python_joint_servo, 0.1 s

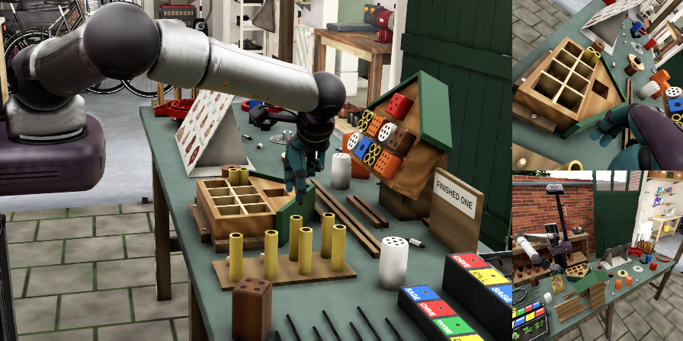R joints 68 74 73 91 -35 61 -80, 506 -94 149, 0 0 -100, 13 99 0, 48, tips 15 15 125, 24 78 125, 6 79 125, -10 40 66, -21 40 59. Torso joints 785. Base. Camera 158 -1192 561, 23 92 -31, 97 -23 2
arm.servo_j([1.184, 1.285, 1.266, 1.586, -0.604, 1.072, -1.401])
arm.gripper.move(0.048)
arm.move_thumb(0.015, 0.015, 0.125)
arm.move_index(0.024, 0.078, 0.125)
arm.move_middle(0.006, 0.079, 0.125)
arm.move_ring(-0.010, 0.040, 0.066)
arm.move_little(-0.021, 0.040, 0.059)
torso.move(0.785)
base.move(0.000, 0.000, 0.000)

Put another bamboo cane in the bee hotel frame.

arm.servo_j([1.181, 1.292, 1.256, 1.575, -0.610, 1.073, -1.406])
arm.gripper.move(0.049)
